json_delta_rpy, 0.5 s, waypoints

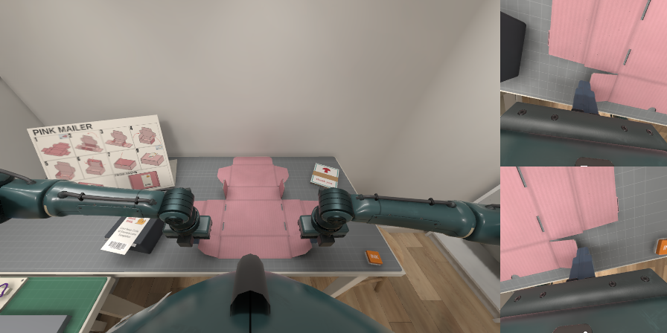R 343 -194 902, 11 -7 -99, 0 -100 7, 0. L 341 166 901, 11 6 -99, 0 -100 -6, 0. Base. Head 0 42. Camera 112 0 1406, 74 0 -67, 0 -100 0

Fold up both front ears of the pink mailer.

{"right": {"position": {"x": -0.1, "y": -14.3, "z": -18.1}, "rotation": {"roll": 0.9, "pitch": 0.1, "yaw": 0.3}}, "left": {"position": {"x": 1.1, "y": 15.9, "z": -18.0}, "rotation": {"roll": -0.9, "pitch": 0.1, "yaw": -0.2}}, "base": {"forward": -0.5, "left": -0.2, "turn_left": 0.0}, "head": {"pan": 0.0, "tilt": -0.1}}
